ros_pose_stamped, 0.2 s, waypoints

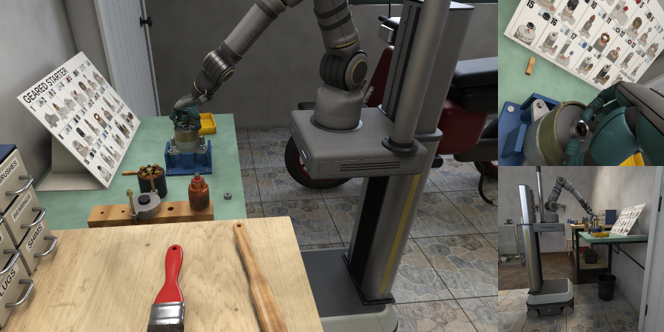R 493 3 937, 0 0 -100, 87 -50 0, 16, tips 14 19 89, 14 59 91, 5 37 62. Base. Camera 406 919 1379, -8 -84 -53, -100 10 0
pose: {position: {x: 0.4932, y: 0.0033, z: 0.9372}, orientation: {x: -0.866, y: -0.501, z: 0.001, w: 0.002}}
gripper: {position: 0.0164}
thumb: {thumb_x: 0.0137, thumb_y: 0.0186, thumb_z: 0.0895}
index: {index_x: 0.0140, index_y: 0.0587, index_z: 0.0915}
middle: {middle_x: 0.0052, middle_y: 0.0366, middle_z: 0.0622}
base: {forward: 0.0000, left: 0.0000, turn_left: 0.000}

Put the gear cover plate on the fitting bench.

pose: {position: {x: 0.4938, y: 0.0025, z: 0.9334}, orientation: {x: -0.865, y: -0.501, z: 0.001, w: -0.001}}
gripper: {position: 0.0120}
thumb: {thumb_x: 0.0148, thumb_y: 0.0231, thumb_z: 0.0909}
index: {index_x: 0.0142, index_y: 0.0586, index_z: 0.0916}
middle: {middle_x: 0.0052, middle_y: 0.0366, middle_z: 0.0627}
